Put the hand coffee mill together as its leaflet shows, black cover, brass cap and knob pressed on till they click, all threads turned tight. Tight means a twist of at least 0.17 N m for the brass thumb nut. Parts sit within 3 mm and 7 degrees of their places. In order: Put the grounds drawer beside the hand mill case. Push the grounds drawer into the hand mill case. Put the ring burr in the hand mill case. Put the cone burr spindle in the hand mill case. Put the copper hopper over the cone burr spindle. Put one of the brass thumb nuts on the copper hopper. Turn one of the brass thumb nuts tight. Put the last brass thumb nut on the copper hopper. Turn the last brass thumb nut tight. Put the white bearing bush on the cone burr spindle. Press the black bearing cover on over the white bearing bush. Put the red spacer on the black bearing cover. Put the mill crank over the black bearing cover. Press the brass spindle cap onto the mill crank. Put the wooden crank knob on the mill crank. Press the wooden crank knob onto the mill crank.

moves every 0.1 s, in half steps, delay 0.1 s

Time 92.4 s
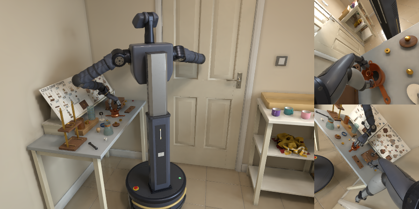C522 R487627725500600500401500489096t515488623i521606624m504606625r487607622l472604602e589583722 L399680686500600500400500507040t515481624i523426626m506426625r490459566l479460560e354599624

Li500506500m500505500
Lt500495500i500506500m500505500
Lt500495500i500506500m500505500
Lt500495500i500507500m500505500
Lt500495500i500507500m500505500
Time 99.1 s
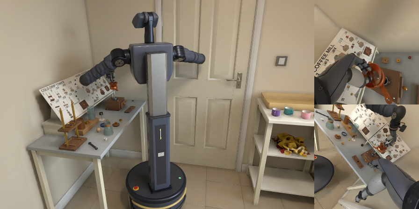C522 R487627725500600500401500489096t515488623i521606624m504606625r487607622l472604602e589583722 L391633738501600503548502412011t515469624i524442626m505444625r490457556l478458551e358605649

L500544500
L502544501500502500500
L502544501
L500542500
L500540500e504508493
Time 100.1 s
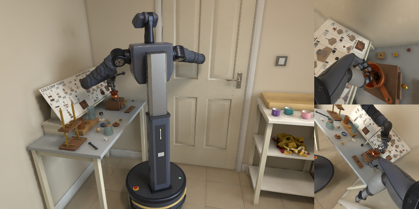C522 R487627725500600500401500489096t515488623i521606624m504606625r487607622l472604602e589583722 L390654738500600503545502411011t515469624i524442626m505444625r490457556l478458551e361610644

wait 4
L501500498
L501504498
L500508500
L500508500
L501508498
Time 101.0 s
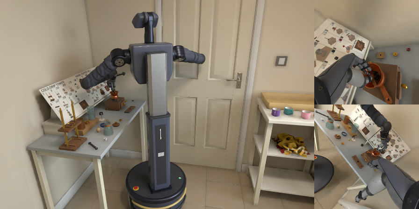C522 R487627725500600500401500489096t515488623i521606624m504606625r487607622l472604602e589583722 L390655738500600503545502411011t515469624i524442626m505444625r490457556l478458551e361611644

L501510498
L500498500t501478493i496516494m501507497
hold
hold
hold
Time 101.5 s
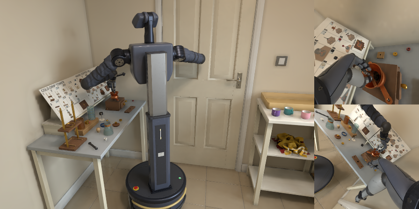C522 R487627725500600500401500489096t515488623i521606624m504606625r487607622l472604602e589583722 L390655738500600503545502411012t515469625i524441626m506443625r490457556l478458551e361611644

hold
hold
L502490501
L502484501498500499500
hold
L500494500
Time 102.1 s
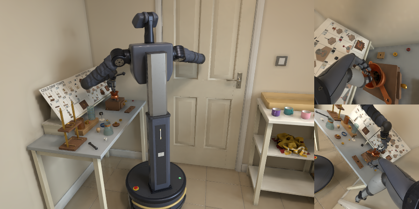C522 R487627725500600500401500489096t515488623i521606624m504606625r487607622l472604602e589583722 L391654738500600502545502411012t514469625i523441626m507443625r490457556l478458551e361611644

Lt504477492
hold
hold
hold
hold
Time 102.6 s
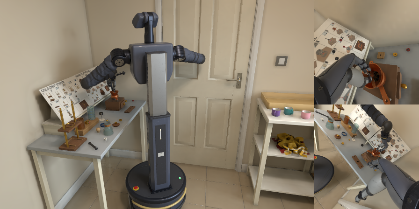C522 R487627725500600500401500489096t515488623i521606624m504606625r487607622l472604602e589583722 L391653738501600502545501411012t514470625i523442626m507443626r490457556l478458551e361610645

L501500498499496502500
L501500498501490503500
L500500500501486503500
L500502500499484502500
L500504500499488502500
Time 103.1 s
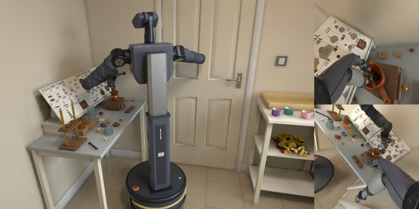C522 R487627725500600500401500489096t515488623i521606624m504606625r487607622l472604602e589583722 L390654738499600502552502414012t514470625i523442626m507443626r490457556l478458551e362612645

L500506500500494500500t505477492
L498508499500498500500
L500508500
L500498500
hold
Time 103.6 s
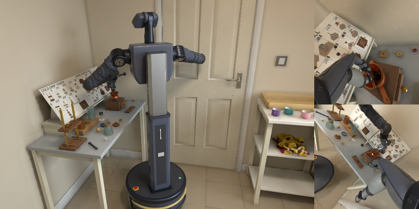C522 R487627725500600500401500489096t515488623i521606624m504606625r487607622l472604602e589583722 L390656738498600501555502417012t514470625i523442626m507443625r490457556l478458551e364614646

hold
hold
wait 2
L501490498
L501484498
hold
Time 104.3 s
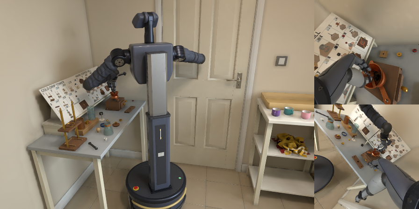C522 R487627725500600500401500489096t515488623i521606624m504606625r487607622l472604602e589583722 L390655738498600501555502417012t515470625i523441626m507443625r490457556l478458551e364613646

L500494500
hold
Lt505477492i498516493m499508496
hold
hold
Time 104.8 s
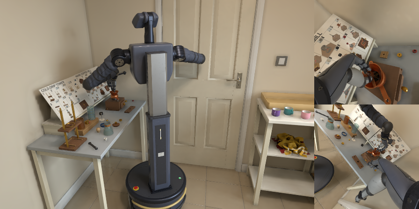C522 R487627725500600500401500489096t515488623i521606624m504606625r487607622l472604602e589583722 L390653738498600501555502417012t515470625i524441626m507443625r490457556l478458551e364613647

hold
L501500498501504498500
L500504500501508498500
L500506500500506500500
L500508500500504500500
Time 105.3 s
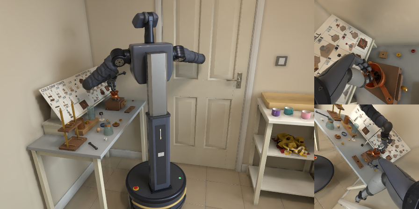C522 R487627725500600500401500489096t515488623i521606624m504606625r487607622l472604602e589583722 L390654738499600502553502415011t516469625i525442626m506444625r490457556l478458551e363613646

L501508498
L501508498
L500498500
hold
hold
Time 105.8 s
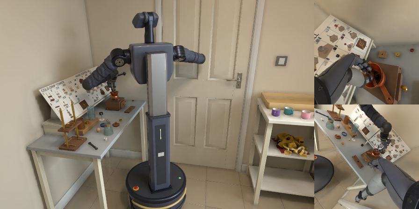C522 R487626725500600500401500489096t515488623i521606624m504606625r487607622l472604602e589583722 L391655738499600502551502414011t517469625i525442626m506444625r490457556l478458551e363613645

hold
hold
hold
L501492498
L501488498
L500490500
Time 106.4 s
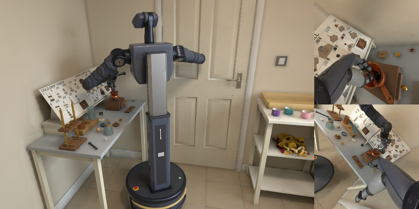C522 R487627725500600500401500489096t515488623i521606624m504606625r487607622l472604602e589583722 L390654738499600502551502414011t517469625i525442626m506444625r490457556l478458551e363613645

hold
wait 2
Lt502478492m500506497
hold
hold
L501500498500510500500
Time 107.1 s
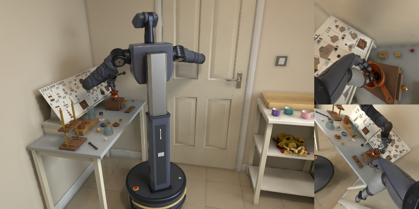C522 R487627725500600500401500489096t515488623i521606624m504606625r487607622l472604602e589583722 L390653738499600502551502414011t516469625i525442626m506444625r490457556l478458551e363612646

L499504497497518501500
L498504499497514501500
L498500499500506500500
hold
hold
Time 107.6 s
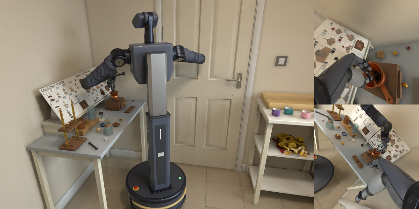C522 R487627725500600500401500489096t515488623i521606624m504606625r487607622l472604602e589583722 L390654738499600501544501410011t516469625i525442626m506444625r490457556l478458551e361611644

hold
hold
hold
L502498501
L502498501500498500500
hold
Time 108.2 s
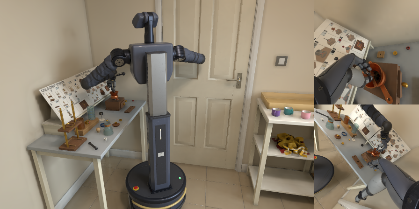C522 R487627725500600500401500489096t515488623i521606624m504606625r487607622l472604602e589583722 L390654738499600501543501410011t516469625i525442626m506444625r490457556l478458551e361611644

L500500500499498502500
L500500500501498503500
hold
L501498498500498500500
hold
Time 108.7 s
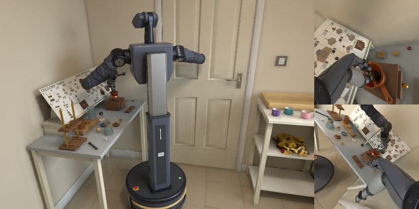C522 R487627725500600500401500489096t515488623i521606624m504606625r487607622l472604602e589583722 L390655738498600501545502411011t516469625i525442626m506444625r490457556l478458551e362611645

hold
hold
hold
L500500500
L500502500
hold
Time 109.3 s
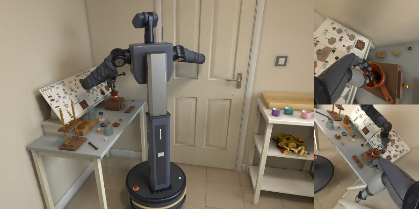C522 R487627725500600500401500489096t515488623i521606624m504606625r487607622l472604602e589583722 L390655738498600501545502411011t516469625i525442626m506444625r490457556l478458551e362612645

L500502500
L500504500
L500508500
L500512500
L500510500
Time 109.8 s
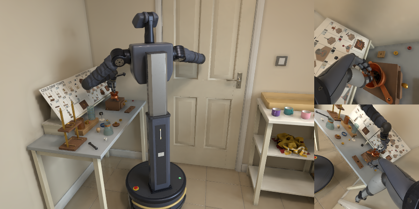C522 R487626725500600500401500489096t515488623i521606624m504606625r487607622l472604602e589583722 L390656738498600501545502411011t516469625i525442626m507444625r490457556l478458551e362612645

L501508498
L501506498
L500506500
L500508500
L500506500
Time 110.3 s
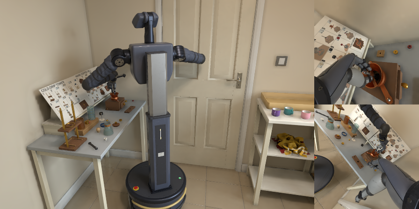C522 R487627725500600500401500489096t515488623i521606624m504606625r487607622l472604602e589583722 L390659738498600501545502411011t516469625i525442626m507444625r490457556l478458551e363613644

L500506500
hold
L499500502
L500500500500500500500
hold
hold
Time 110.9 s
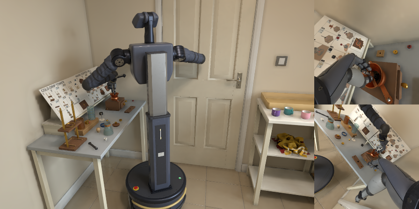C522 R487627725500600500401500489096t515488623i521606624m504606625r487607622l472604602e589583722 L390659738498600501545502411011t516469625i525442626m507444625r490457556l478458551e363613644

hold
hold
L499500497
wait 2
Lt502483495i496512495m499505498
Lt501494499i499504499m500502500
Lt500501500i500499500m500499500
Lt500502500i501498500m501498500
Lt500503499i500497499m500497499
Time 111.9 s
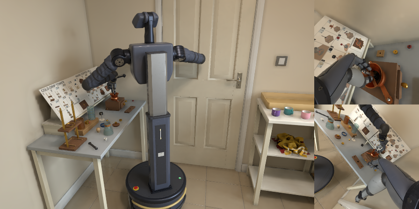C522 R487627725500600500401500489096t515488623i521606624m504606625r487607622l472604602e589583722 L390659738498600501545502411013t516470625i525440626m506443626r490457556l478458551e363613644

Lt500504500i500497500m500496500
hold
Lt500502500i500499500m500498500
L500494500t500502500
L500464500
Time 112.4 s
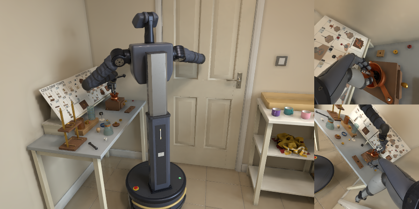C522 R487627725500600500401500489096t515488623i521606624m504606625r487607622l472604602e589583722 L390659738498600501545502411021t516474624i526437626m506438625r490457556l478458551e363613644

L503428506t500498500i499498500m500498500r500501502l500501501
L515414526t499496500i499499500r500502506l501502505
L529418552498498499500t499501500i499494500m500493500r500501504l500501503
L544442574t499507500i499491500m500490500r501503504l501501505
L552470589500498500500r501502504l501501504
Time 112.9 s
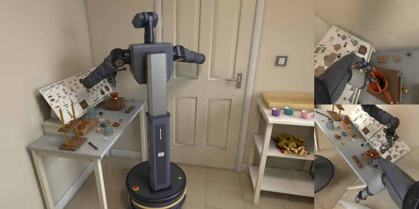C522 R487626725500600500401500489096t515488623i521606624m504606625r487607622l472604602e589583722 L393642743498600501546502411022t515473624i525435625m506435625r490459560l478460555e364611653

L554504590500496500500e556506589
L549534583501496498500r500500502l500500502
L537566563501496498500r499500502l500500501
L526592544r499499501
L519606533500498500500r500499501
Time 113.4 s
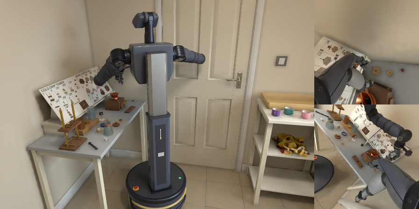C522 R487627725500600500401500489096t515488623i521606624m504606625r487607622l472604602e589583722 L406646765499600500549500413038t515480624i524427626m507427625r490461565l479460559e379614675

L514612525500496500500r500499501
L512612520503496499500e538524505
L511610517503498499500
L509598514
L505582507501498498500
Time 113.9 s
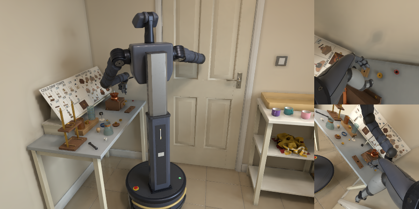C522 R487626725500600500401500489096t515488623i521606624m504606625r487607622l472604602e589583722 L411674773500600500551500414038t515480624i524427626m507427625r490460566l479461559e390620677

L502548501
L498518499
L498502499502500501500
hold
hold
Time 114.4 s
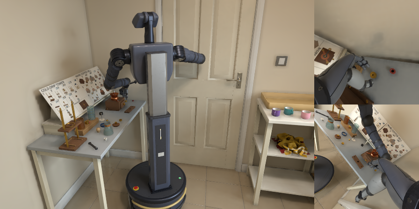C522 R487627725500600500401500489096t515488623i521606624m504606625r487607622l472604602e589583722 L411685774501600500551500414038t515480624i524427626m507427625r490460566l479461559e395622678

hold
hold
L499518502
L499538502
L500542500
L500536500
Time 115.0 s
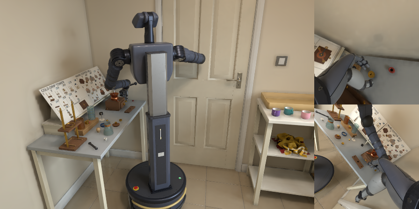C522 R487626725500600500401500489096t515488623i521606624m504606625r487607622l472604602e589583722 L411689774500600500551500414038t515480624i524427626m507427625r490460566l479461559e397623679

L500522500
hold
hold
Lt500496500i500505500m500504500
Lt500495500m500505500
Lt500495500i500506500m500505500
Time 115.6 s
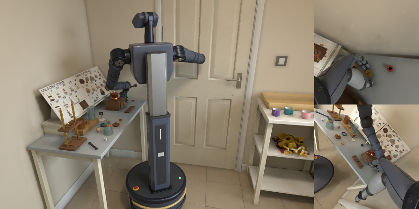C522 R487627725500600500401500489096t515488623i521606624m504606625r487607622l472604602e589583722 L411694775500600500551500414036t515479624i524428626m506428625r490460566l479461559e399624679

Lt500496500i500506500m500505500
Lt500496500i500506500m500505500
Lt500496500i500506500m500505500
Lt500496500i500506500m500505500
Lt500500499i500501500m500505500
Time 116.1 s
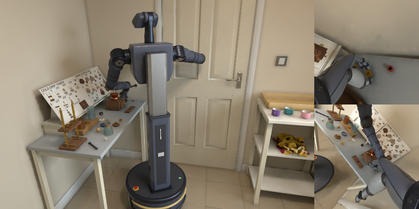C522 R487627725500600500401500489096t515488623i521606624m504606625r487607622l472604602e589583722 L411694775500600500551500414021t515472624i524437626m506436625r490460566l479461559e399624679

Lt500498499i499502499m500501499
Lt501492498i499504498m500502498r500500499
Lt501487497i499506498m500503498r500500497l500500497
Lt501489498i499505499l501500497
Lr500500497
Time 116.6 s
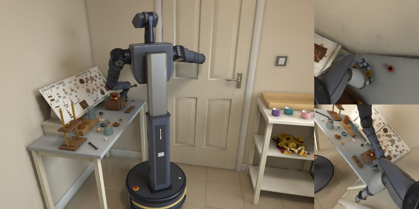C522 R487627725500600500401500489096t515488623i521606624m504606625r487607622l472604602e589583722 L411694775500600500551500414018t515471624i524439625m507438625r490460565l479461559e399624679

Lr500500497l501499498
L500498500i499506498l500500498
L500488500r500500497l500500498
L500476500m499505498r500500497l500500498
L500470500t501490497l500499498
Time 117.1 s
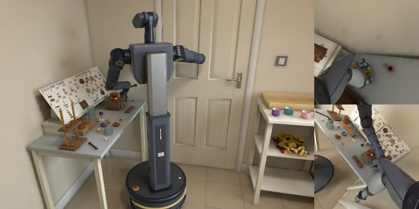C522 R487627725500600500401500489096t515488623i521606624m504606625r487607622l472604602e589583722 L411693775500600500551500414017t515471624i524439626m507438625r490460561l479460555e399624679

L500470500t501489497r500499497l500499498e483492502
L500482500l500499498
Li499506498
Lr500499499l500499499
L500498500
L500492500500502500500
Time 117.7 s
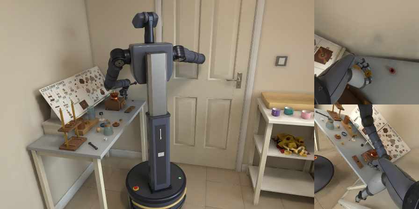C522 R487627725500600500401500489096t515488623i521606624m504606625r487607622l472604602e589583722 L411688775500600500551500414017t515471624i524439625m506438625r490459557l478459551e396623679

L500464500500510500500t501488497r499498499
L500432500500520500500i499507498
L495412502500528500500m500505498
L487408502498532499500
L470418509498534499500
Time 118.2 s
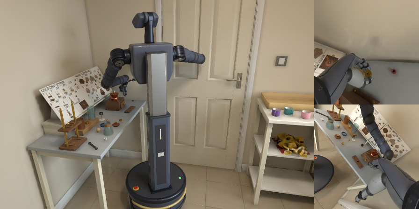C522 R487627725500600500401500489096t515488623i521606624m504606625r487607622l472604602e589583722 L411675775500600500540500408017t514471624i524439625m506438625r490457556l478458551e389620677

L453438516499536497500
L431462522499536497500e452454501
L417480523501536498500
L416492509501536498500
L425498491500536500500
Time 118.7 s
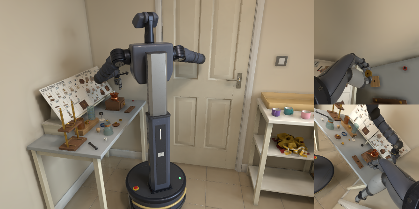C522 R487627725500600500401500489096t515488623i521606624m504606625r487607622l472604602e589583722 L397661779501600499507499400017t514471624i524440625m506438625r490457556l478458551e376609678

L441498466500534500500
L459498441501534498500
L474502418501536498500t502487497
L484504407498536499500
L491514420498528499500
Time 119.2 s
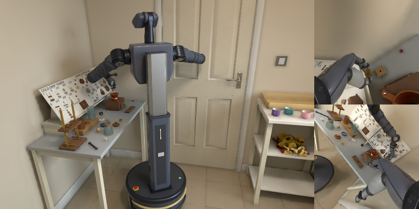C522 R487627725500600500401500489096t515488623i521606624m504606625r487607622l472604602e589583722 L382661768501600500474500403017t514471624i524439625m506438625r490457556l478458551e365605666

L496524444498518499500
L500520470498510499500
hold
hold
hold
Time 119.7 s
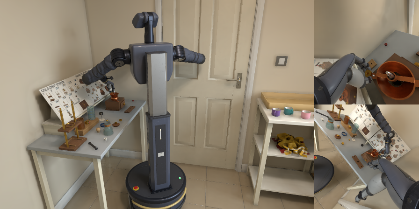C522 R487627725500600500401500489096t515488623i521606624m504606625r487607622l472604602e589583722 L381664755502600499459499409017t514471624i524439626m506438625r490457556l478458551e361605656

hold
hold
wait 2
L500504500
L501508498
L501512498
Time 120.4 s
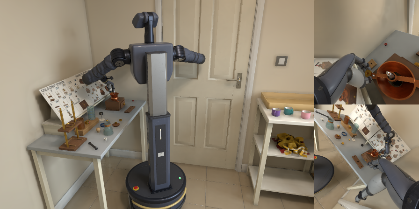C522 R487627725500600500401500489096t515488623i521606624m504606625r487607622l472604602e589583722 L381665755502600498459499409017t514470624i524439626m506438625r490457556l478458551e361605657

L500512500
L500510500
L501510498
L501510498
L500510500
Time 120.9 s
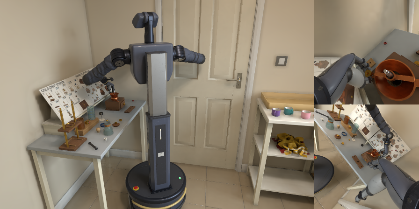C522 R487627725500600500401500489096t515488623i521606624m504606625r487607622l472604602e589583722 L381668754502600498460499409017t514470624i524439626m506438625r490457556l478458551e361606656

L502510501
L500510500
L500508500t503487496
L500508500
L500508500
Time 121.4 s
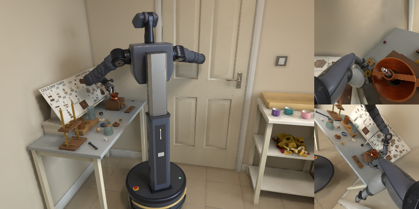C522 R487627725500600500401500489096t515488623i521606624m504606625r487607622l472604602e589583722 L381671755502600498459499409017t514471624i524439626m506438625r490457556l478458551e362607657

L501506498
hold
hold
L500502500t500494499i500503499m499502499r500500501l500500501
Lt500504500i503497500m498496500r500501502
Lt501505500i502496500m497496500r500501502l500501502
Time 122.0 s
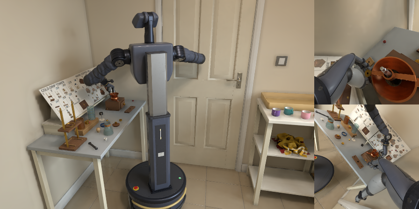C522 R487627725500600500401500489096t515488623i521606624m504606625r487607622l472604602e589583722 L381672755502600498459499409017t515471624i524439626m505438625r490457556l478458551e363607657

Lt503503500i500495500m497498500r500501502l501501502
L500500500t505501500i497496500m496501500r500500502l501501502
Lt506499500i495497500m496503500
Lt504498500i496499500m497504500r500500501l500500501
Lt501494499i497503499m500505499r500500501l500500501
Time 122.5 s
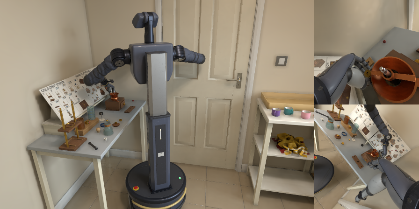C522 R487627725500600500401500489096t515488623i521606624m504606625r487607622l472604602e589583722 L381672755502600498459499409024t521474624i522433625m499437625r490458559l478459554e363608657

Lt498488498i498508499m503507499r500500501
Lt497485497i498511498m504508498r500500501
Lt494489498m503505499l501500501
Li500509498
Lt494489497i502510498m503503498
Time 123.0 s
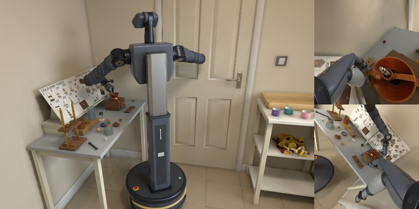C522 R487626725500600500401500489096t515488623i521606624m504606625r487607622l472604602e589583722 L381672754502600498459499409015t519469624i519437625m502442625r490458561l478459555e363608657

Li503510498m504503498
Lt494488496i502510498m504503498r500500501
Lt494487496i501511497m504503497
Lt495486496i501511497m504504497
Lt496485496i500511497
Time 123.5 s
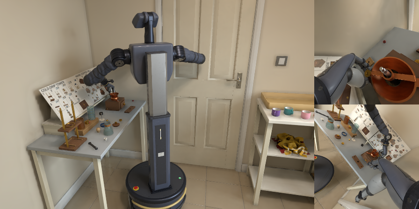C522 R487627725500600500401500489096t515488623i521606624m504606625r487607622l472604602e589583722 L381672754502600498460499409016t513470624i525440626m508438625r490458562l479459556e363608657

Li499511497m501505498
Lt498500500i502502500m501498500
Lt498503500i504499500m501495500
Lt499504500i504498500m500495500
Lt503504500i501496500m497497500
